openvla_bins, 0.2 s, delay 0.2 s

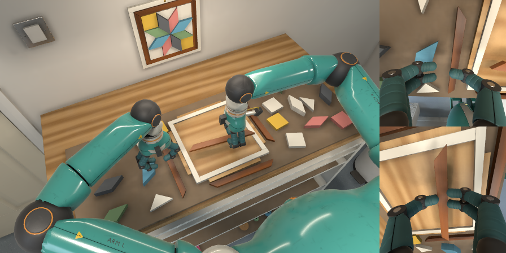R 135 36 859, 4 56 83, 28 79 -55, 13, tips 0 -16 130, 12 15 131, -12 15 131. L -90 110 810, 6 59 80, 92 -34 19, 21, tips 0 20 129, 12 -18 131, -12 -18 131. Base. Camera 778, -6 -59 -81

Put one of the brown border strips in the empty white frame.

133 137 122 126 126 121 1 128 129 127 128 128 128 128 127 127 125 129 128 128 128 128 42 128 128 128 128 128 128 128 128 128 128 128 128
